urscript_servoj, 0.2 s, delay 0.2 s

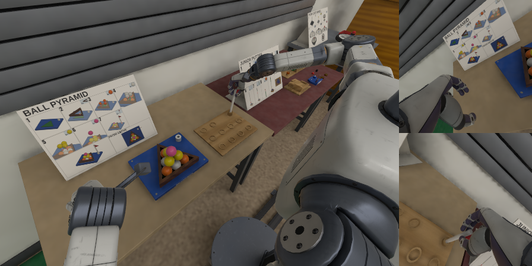R joints 85 85 -103 120 47 -53 63, 485 -399 145, 0 0 -100, 98 -20 0, 9, tips 16 37 122, 23 61 124, 6 61 124, -10 40 64, -21 39 58. L joints 25 80 -30 128 54 -65 48, 470 340 193, 0 0 -100, -100 0 0, 50, tips 15 -14 124, 23 -79 125, 6 -79 125, -10 -40 66, -21 -39 60. Torso joints 724. Base. Camera 189 355 691, 37 -56 -74, -80 -60 6
servoj([1.4838, 1.4773, -1.7925, 2.0931, 0.8175, -0.9314, 1.1066]) # right
rq_move(230) # right
set_thumb([0.016, 0.037, 0.122]) # right
set_index([0.023, 0.061, 0.124]) # right
set_middle([0.006, 0.061, 0.124]) # right
set_ring([-0.010, 0.040, 0.064]) # right
set_little([-0.021, 0.039, 0.058]) # right
servoj([0.4393, 1.3894, -0.5207, 2.2318, 0.9351, -1.1424, 0.8301]) # left
rq_move(123) # left
set_thumb([0.015, -0.014, 0.124]) # left
set_index([0.023, -0.079, 0.125]) # left
set_middle([0.006, -0.079, 0.125]) # left
set_ring([-0.010, -0.040, 0.066]) # left
set_little([-0.021, -0.039, 0.060]) # left
set_torso([0.724])
set_base([0.000, 0.000, 0.0000])

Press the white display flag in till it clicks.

servoj([1.4793, 1.4766, -1.7946, 2.0919, 0.8112, -0.9276, 1.1111]) # right
rq_move(222) # right
set_thumb([0.015, 0.036, 0.123]) # right
set_index([0.023, 0.062, 0.125]) # right
set_middle([0.006, 0.060, 0.125]) # right
set_ring([-0.010, 0.041, 0.062]) # right
set_little([-0.021, 0.039, 0.056]) # right
rq_move(122) # left
set_thumb([0.016, -0.013, 0.124]) # left
set_index([0.023, -0.079, 0.126]) # left
set_base([0.000, 0.000, 0.0003])
